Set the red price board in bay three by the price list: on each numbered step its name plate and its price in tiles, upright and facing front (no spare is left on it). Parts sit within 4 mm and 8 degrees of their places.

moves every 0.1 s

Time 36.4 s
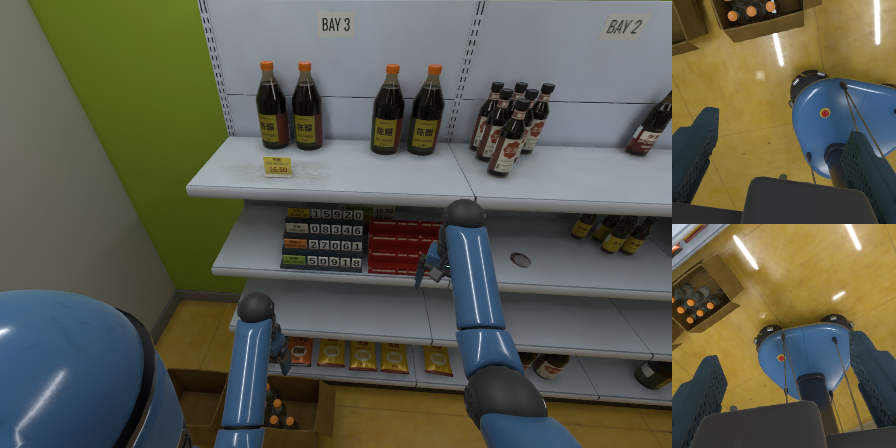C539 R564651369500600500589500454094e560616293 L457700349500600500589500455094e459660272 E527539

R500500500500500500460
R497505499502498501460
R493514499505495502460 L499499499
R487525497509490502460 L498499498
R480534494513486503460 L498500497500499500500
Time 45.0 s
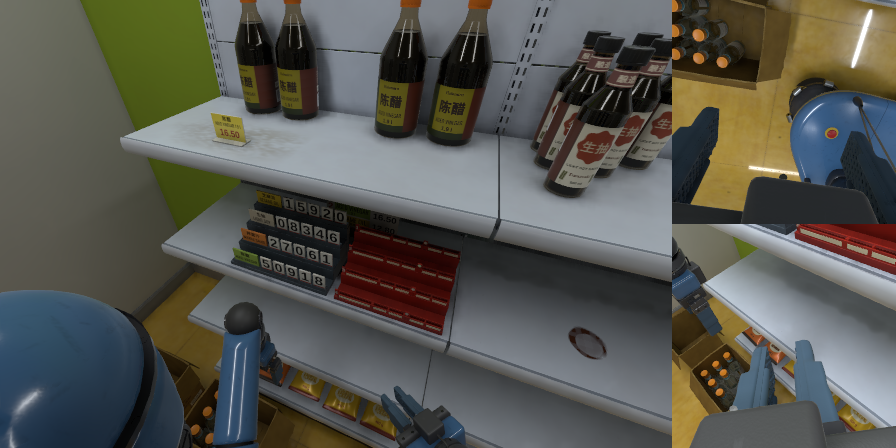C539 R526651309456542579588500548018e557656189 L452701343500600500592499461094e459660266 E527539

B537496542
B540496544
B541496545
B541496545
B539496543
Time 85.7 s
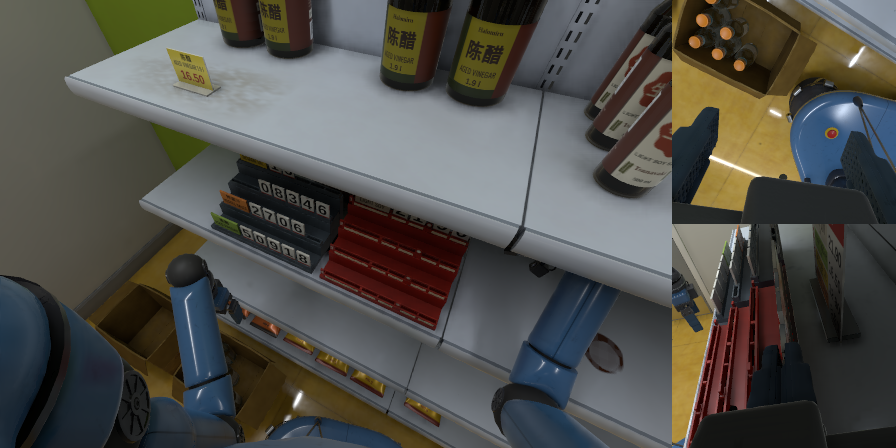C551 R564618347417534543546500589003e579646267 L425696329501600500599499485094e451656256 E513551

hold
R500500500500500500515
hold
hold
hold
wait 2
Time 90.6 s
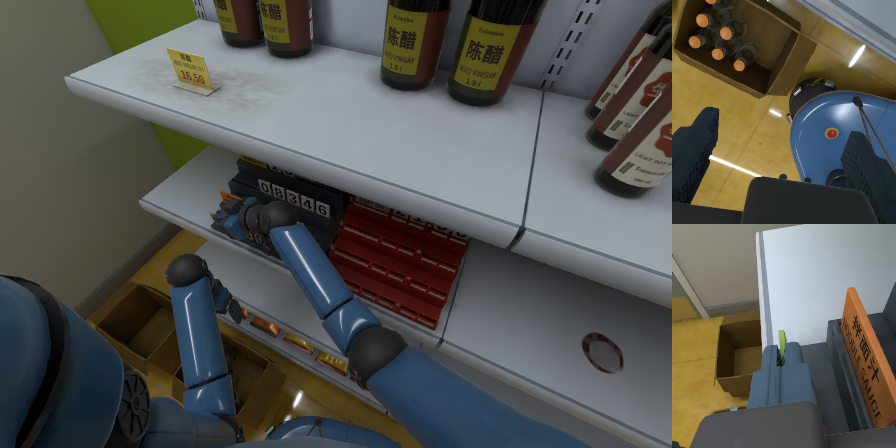C551 R427646373423547543546495588004e519628284 L425696329501600500599499485094e451656256 E513551

R501485499
R504482493
R508484485
R515485482
R522486481
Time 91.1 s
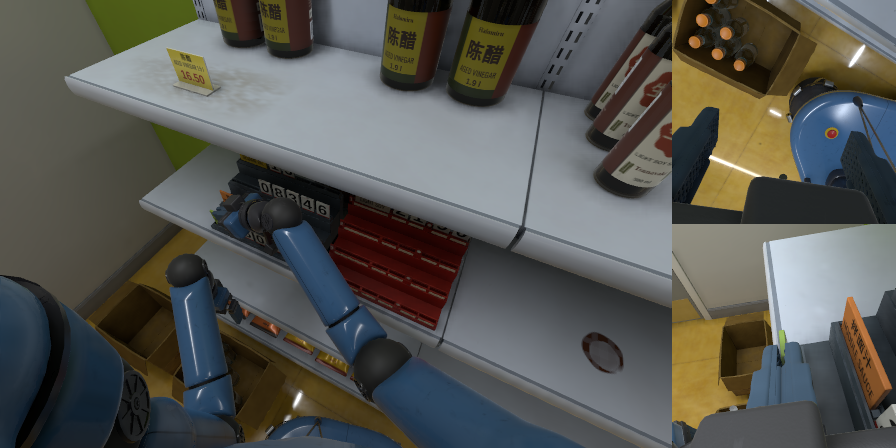C551 R432637367423547544547495588004e521632281 L425696329501600500599499485094e451656256 E513551

R530487481
R537488482
R543488483
R546489484499499499500
R548491486
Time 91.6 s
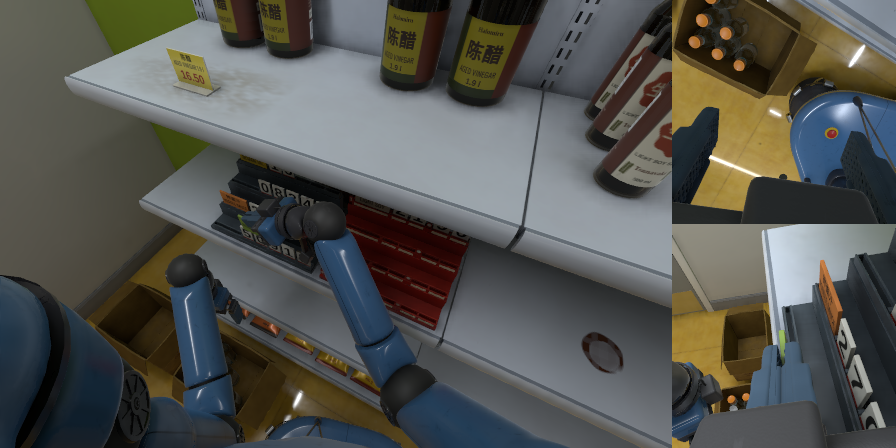C551 R454630358424548543547495588004e532642273 L425696329501600500599499485094e451656256 E513551

R550491488499499499500
R552492490
R552493492500499499500
R552493494500499498500
R552494496
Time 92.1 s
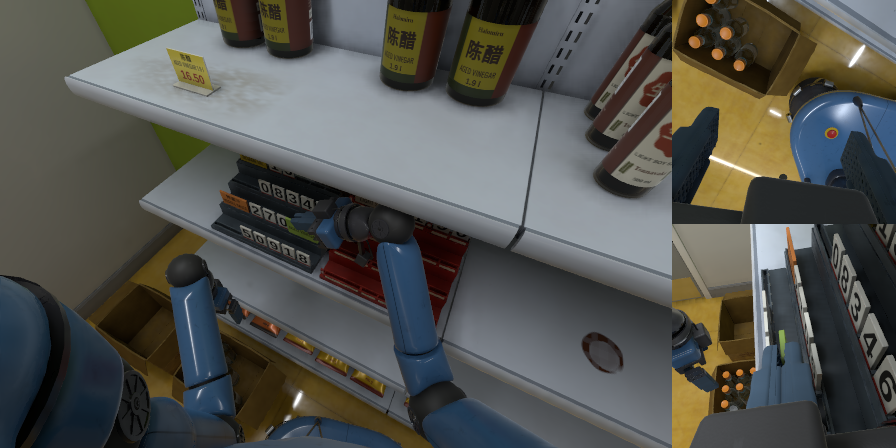C551 R482626353424550542546494589004e544647269 L425696329501600500599499485094e451656256 E513551

R550494498
R548495500
R544496502
R539497505
R532498507500499501500
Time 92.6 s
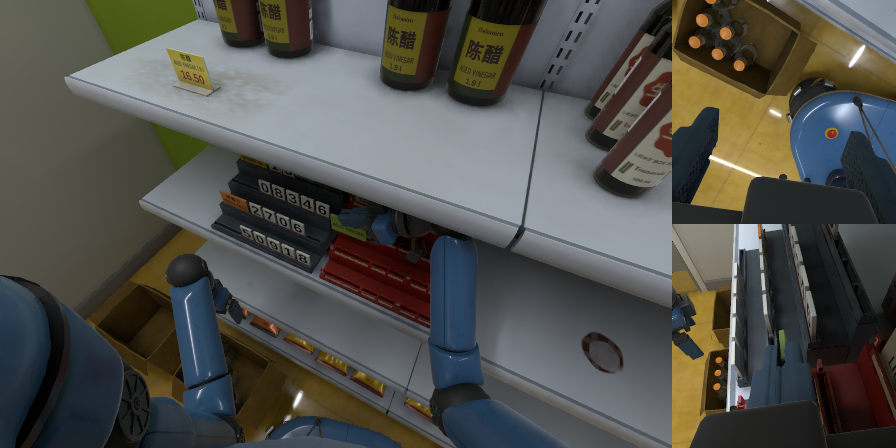C551 R506624354424550542546494589004e554647269 L425696329501600500599499485094e451656256 E513551

R525498508
R517499509501500502500
R510500509
R504500505501500501500
hold
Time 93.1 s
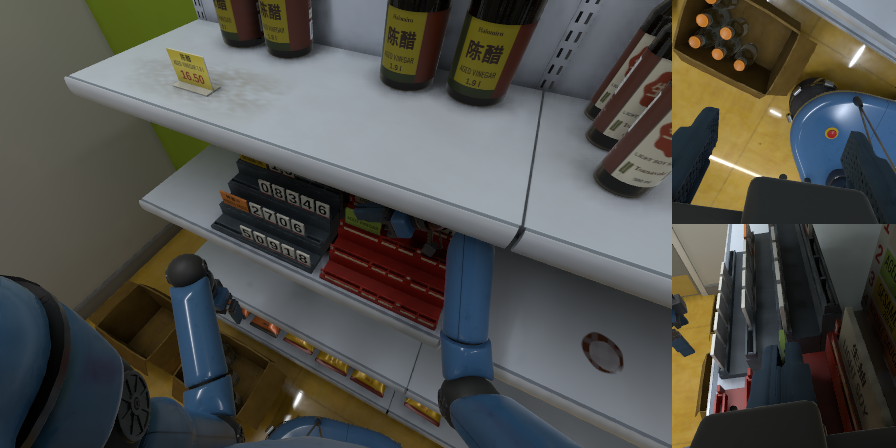C551 R513623358422547542545494589004e558646272 L425696329501600500599499485094e451656256 E513551

hold
R500504500
R500509500
R500511500
R500509499
